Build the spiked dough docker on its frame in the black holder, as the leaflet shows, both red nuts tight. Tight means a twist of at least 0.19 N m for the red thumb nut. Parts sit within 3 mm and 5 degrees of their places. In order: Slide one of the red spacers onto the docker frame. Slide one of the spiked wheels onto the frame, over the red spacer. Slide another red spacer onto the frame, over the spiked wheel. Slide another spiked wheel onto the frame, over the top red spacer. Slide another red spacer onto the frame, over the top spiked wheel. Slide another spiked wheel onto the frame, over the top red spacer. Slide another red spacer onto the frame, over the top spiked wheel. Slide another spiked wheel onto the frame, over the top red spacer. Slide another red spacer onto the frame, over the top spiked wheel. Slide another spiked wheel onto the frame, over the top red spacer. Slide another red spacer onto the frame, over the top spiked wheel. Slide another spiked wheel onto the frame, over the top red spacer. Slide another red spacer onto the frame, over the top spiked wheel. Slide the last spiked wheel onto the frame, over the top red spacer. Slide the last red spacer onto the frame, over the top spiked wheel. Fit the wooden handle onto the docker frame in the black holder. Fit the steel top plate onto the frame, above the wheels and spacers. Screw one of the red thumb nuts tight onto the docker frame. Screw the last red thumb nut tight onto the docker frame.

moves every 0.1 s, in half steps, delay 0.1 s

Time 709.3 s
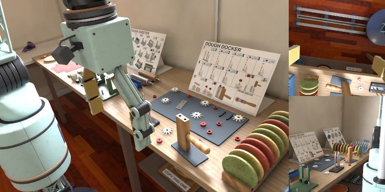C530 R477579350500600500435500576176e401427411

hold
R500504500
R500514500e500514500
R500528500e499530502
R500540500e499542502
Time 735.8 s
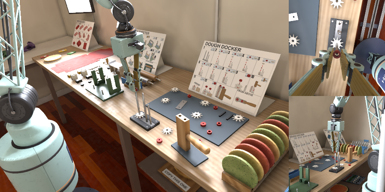C530 R474621482500600500423500436020e391454462

R500554500
R499572502499500497500
R499590502
R500594500
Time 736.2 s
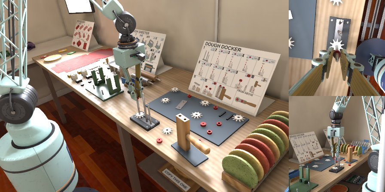C530 R474634482500600500423500436020e400457464

R498586499
R498570499
R500552500
R500532500
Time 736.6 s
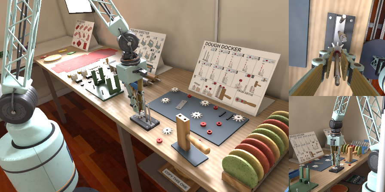C530 R474652482500600500423500436020e416464468

R500520500500500500514
hold
R500502500
hold
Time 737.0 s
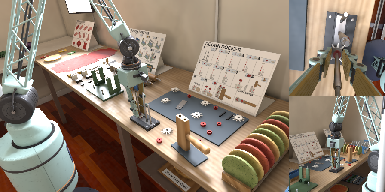C530 R474656482500600500423500436033e421466469

hold
hold
hold
R500478500
R500452500
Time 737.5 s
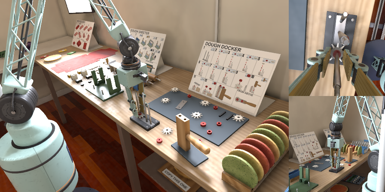C530 R474655482500600500423500436034e421466469

R497422501
R503408499
R507400493500502500500
R518406483499506502536
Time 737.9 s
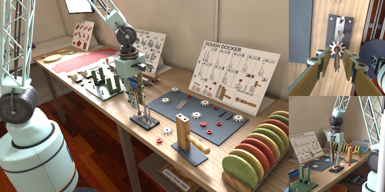C530 R474641482501600500423501436034e407460466

R541426465501512503500
R562450447501514503500
R575480435499516502500
R579506432499516502500
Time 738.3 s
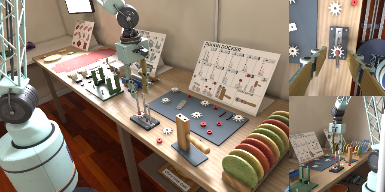C530 R481624475501600501419501442062e398456460

R577532431497516501500
R572552435498516499500
R561570445497516498500
R551584452497516498500
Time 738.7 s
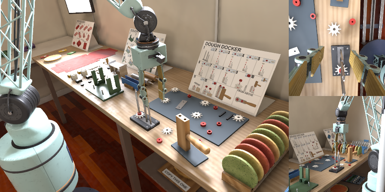C530 R497629461499600502412500452070e414462455

R538590468496514495500
R526590476496514495500
R513574487498510496500
R507558493498506496500
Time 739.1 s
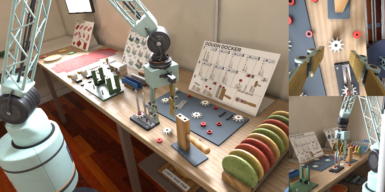C530 R505647453498600501408499462070e432471452

R501536496
R501522498
R500510500
hold
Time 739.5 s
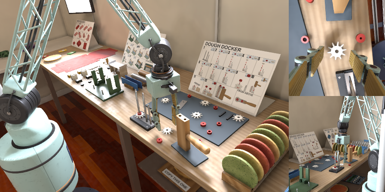C530 R506656452499600500407500464070e439475452

hold
hold
R500518500
R500532500
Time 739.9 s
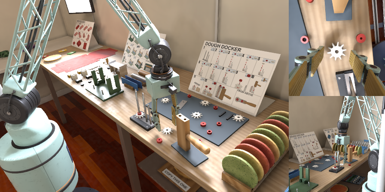C530 R506657452500600500407500464070e439475452

R500534500
R500522500
R500510500
hold
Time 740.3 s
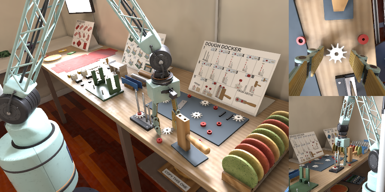C530 R506663452500600500407500464070e443478452

hold
R500500500500500500475
R500502500
R500502500
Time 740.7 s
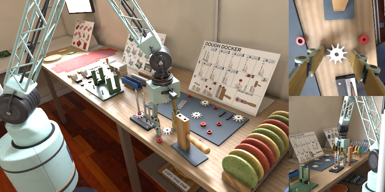C530 R506663452500600500407500464070e443479452

hold
hold
hold
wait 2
R500478500
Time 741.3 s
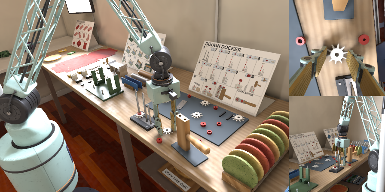C530 R506663452500600500407500464054e444479452

R500452500
R496420502
R494404506
R489394509
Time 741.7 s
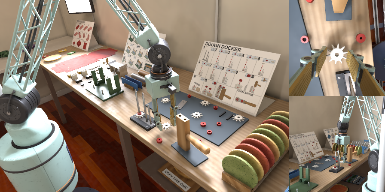C530 R506654452501600500407501464054e436474452

R486396514
R479398520
R472400527501498503500
R458410537
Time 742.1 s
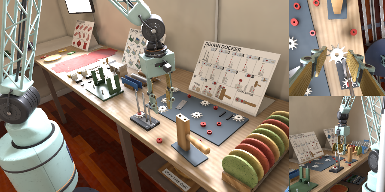C530 R503631455501600500407501464054e418464453

R447422547
R437444559
R427466566
R424490570
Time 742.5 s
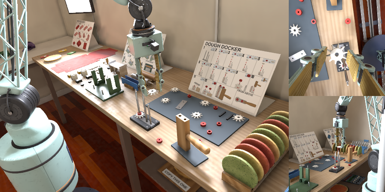C530 R492615465502600499407501463054e399456457

R428506565
R444518552
R458518537
R473514523
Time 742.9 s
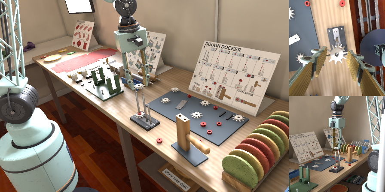C530 R478614478502600498407501463054e389453461

R484508513
R493504507
hold
hold
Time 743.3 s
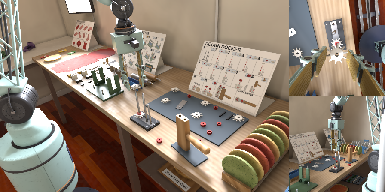C530 R474616482500600500407500463054e388453461

hold
R498512499500498500500
R497522501499498497500
R499532502
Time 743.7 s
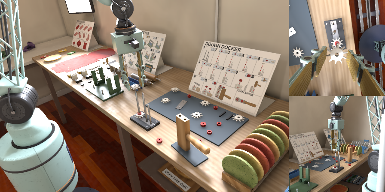C530 R474617482500600500407500463054e389453461

R499538502
R500558500
R500576500
R500592500
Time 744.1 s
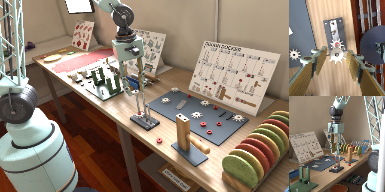C530 R474626482501600500407500462054e395455463

R500600500
R499588502
R500566500
R498542499
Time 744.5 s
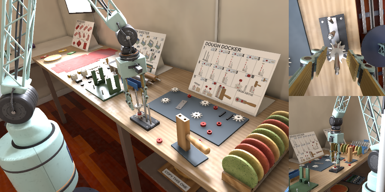C530 R474646482500600500407500462054e412462467

R500526500501500498514
R498510499
hold
R500500500
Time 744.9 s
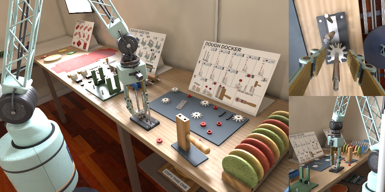C530 R474653482501600500407501462063e418465469

hold
hold
hold
R500476500
R500448500
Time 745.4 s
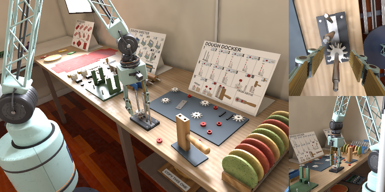C530 R474653482501600500407501462068e418465469

R497416501
R500400500499500502468
R501390498
R508390496
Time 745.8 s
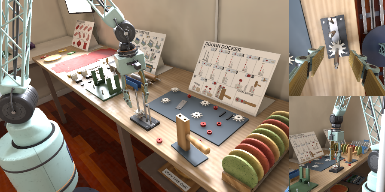C530 R474637482502600500407501462068e403458465

R521394490501500503500
R536402483
R554432476
R572468468
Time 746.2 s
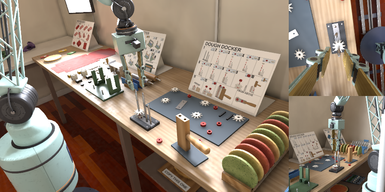C530 R478614480502600500407502462036e388453461

R584510460
R588540458
R587560460
R583570462
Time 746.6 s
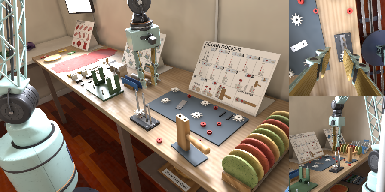C530 R494613472499600501407500462036e401457459

R578578463
R574582465
R571584466
R567586468
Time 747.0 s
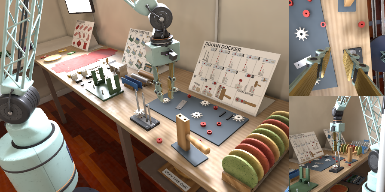C530 R510629464498600501407499462036e424466457

R566586470
R561582471
R549566477
R536552483
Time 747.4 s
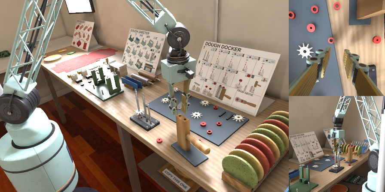C530 R524647457498600501407498462036e443478455

R522534488
R512520493
R506508499499500497500
hold
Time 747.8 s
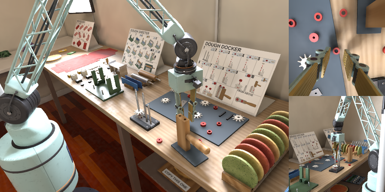C530 R530654455499600500407500462036e450483453

R500502500
hold
R500502500
R500516500
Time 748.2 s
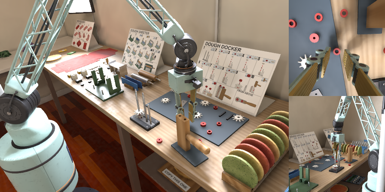C530 R530655455500600500407500462036e450483453

R500530500
R501532498
R500522500
R500510500
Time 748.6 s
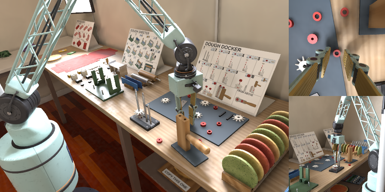C530 R530660455500600500407500462036e453486453

hold
hold
R500500500500500500476
hold
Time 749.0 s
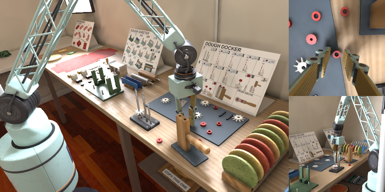C530 R530661455500600500407500462036e454486453

R500502500
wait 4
R500502500500500500490
hold
hold
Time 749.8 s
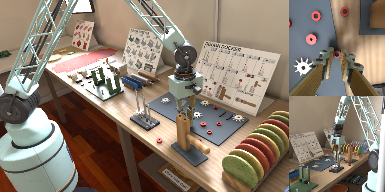C530 R530661455500600500407500462019e454486453

hold
hold
hold
R497478501
R492450504
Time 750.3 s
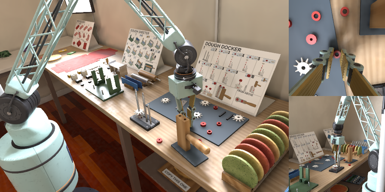C530 R530661455500600500407500462019e454486453

R475420512
R461408519
R447404525
R438410528
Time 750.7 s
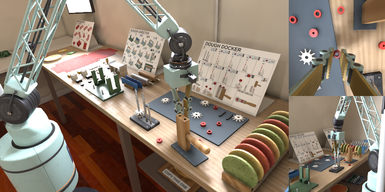C530 R525646457501600500407501462019e442477455

R431416531
R425420534
R420426538
R417436541
